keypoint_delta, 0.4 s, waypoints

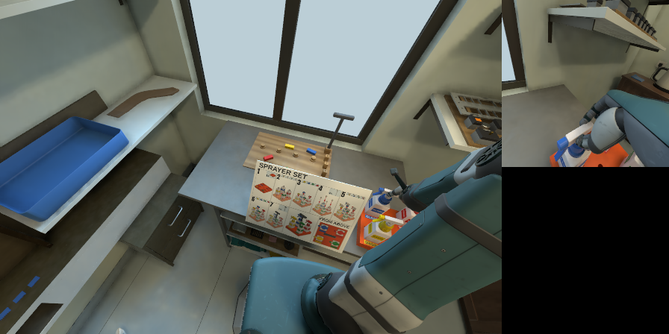R 548 626 365, -8 90 44, 98 0 18, 6, tips 8 33 124, 17 62 125, 7 45 62. Base. Camera 826, 0 79 61, 100 0 0

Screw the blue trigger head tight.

R503496510494508475502508482t500498500i500502500m500500500 B500500500
